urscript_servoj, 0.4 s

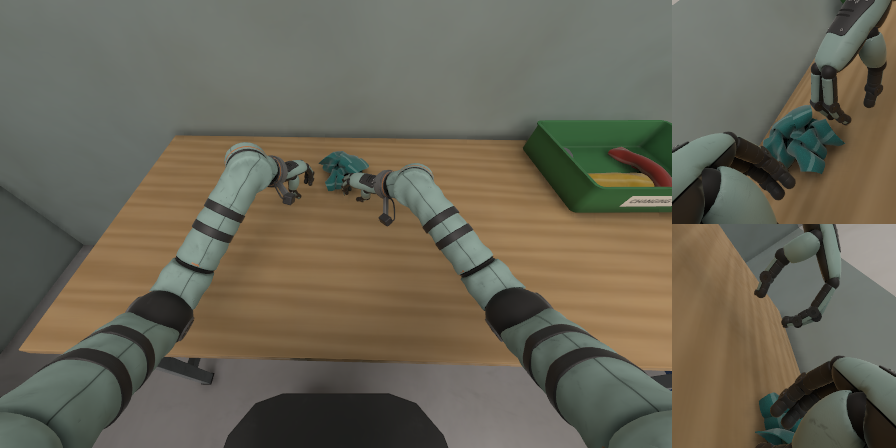R joints 48 19 -22 77 64 -57 -18, 640 -48 51, 37 16 -92, 50 80 34, 23, tips 13 22 104, 18 58 105, 3 58 105. L joints 48 16 -15 87 52 -82 23, 628 83 86, 18 -10 -98, -84 50 -20, 34, tips 13 -16 104, 18 -62 105, 3 -63 105. Torso joints 224. Base. Head 0 43. Camera 153 0 541, 62 0 -78, 0 -100 0
servoj([0.8377, 0.3326, -0.3870, 1.3426, 1.1242, -1.0019, -0.3185]) # right
rq_move(182) # right
set_thumb([0.013, 0.022, 0.104]) # right
set_index([0.018, 0.058, 0.105]) # right
set_middle([0.003, 0.058, 0.105]) # right
servoj([0.8320, 0.2833, -0.2538, 1.5151, 0.9128, -1.4237, 0.3963]) # left
rq_move(149) # left
set_thumb([0.013, -0.016, 0.104]) # left
set_index([0.018, -0.062, 0.105]) # left
set_middle([0.003, -0.063, 0.105]) # left
set_torso([0.224])
set_base([0.000, 0.000, 0.0000])
set_head([-0.0006, 0.7516])

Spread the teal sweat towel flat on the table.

servoj([0.8996, 0.3146, -0.4329, 1.1668, 1.3370, -0.9227, -0.7704]) # right
rq_move(179) # right
set_thumb([0.013, 0.021, 0.104]) # right
rq_move(150) # left
set_middle([0.003, -0.062, 0.105]) # left
